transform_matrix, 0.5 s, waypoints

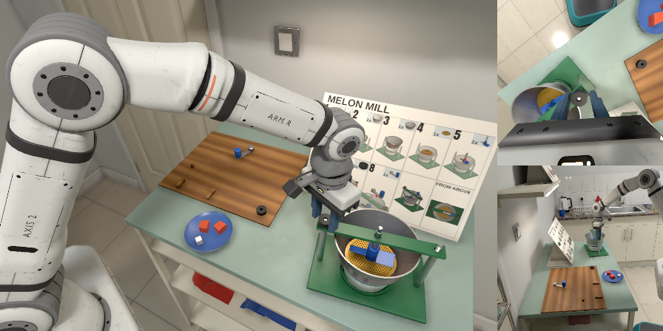R 577 -210 171, 1 0 -100, 12 99 0, 38. Base. Camera 224 -432 693, 45 60 -66, 75 -66 -8
matrix: -0.993 0.121 0.006 0.577 0.121 0.993 -0.002 -0.210 -0.006 -0.001 -1.000 0.171; gripper: 0.038
base: 0.000 0.000 0.000

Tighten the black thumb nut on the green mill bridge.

matrix: -0.561 -0.828 0.003 0.577 -0.828 0.561 -0.003 -0.210 0.001 -0.004 -1.000 0.170
